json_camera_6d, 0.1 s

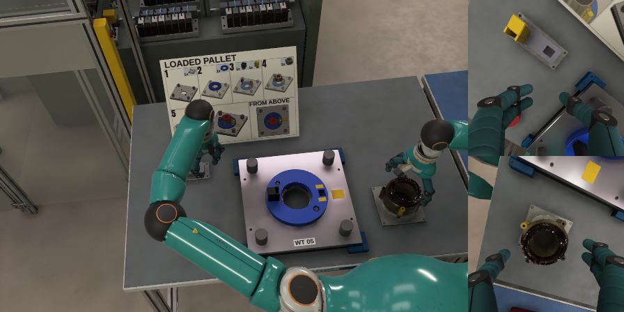R 481 76 1254, 3 54 84, -50 -72 48, 114, tips 0 -66 146, 12 65 147, -12 65 146. L -80 30 1336, 3 59 81, 78 -52 35, 41, tips 0 29 146, 12 -28 147, -12 -28 147. Base. Camera 1233, -6 -56 -83
{"right": {"position": [0.481, 0.076, 1.254], "rotation": [-0.864, 0.439, -0.246, -0.503, -0.719, 0.480], "gripper": 0.114, "thumb": [0.000, -0.066, 0.146], "index": [0.012, 0.065, 0.147], "middle": [-0.012, 0.065, 0.146]}, "left": {"position": [-0.080, 0.030, 1.336], "rotation": [-0.628, -0.617, 0.474, 0.778, -0.520, 0.353], "gripper": 0.041, "thumb": [0.000, 0.029, 0.146], "index": [0.012, -0.028, 0.147], "middle": [-0.012, -0.028, 0.147]}, "base": [0.000, 0.000, 0.000]}

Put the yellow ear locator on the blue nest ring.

{"right": {"position": [0.481, 0.076, 1.255], "rotation": [-0.864, 0.439, -0.246, -0.502, -0.719, 0.481], "gripper": 0.114, "thumb": [0.000, -0.066, 0.145], "index": [0.012, 0.065, 0.146], "middle": [-0.012, 0.065, 0.146]}, "left": {"position": [-0.126, 0.020, 1.355], "rotation": [-0.423, -0.736, 0.529, 0.906, -0.349, 0.238], "gripper": 0.041, "thumb": [0.000, 0.030, 0.146], "index": [0.012, -0.028, 0.147], "middle": [-0.012, -0.028, 0.147]}, "base": [0.000, 0.000, 0.000]}
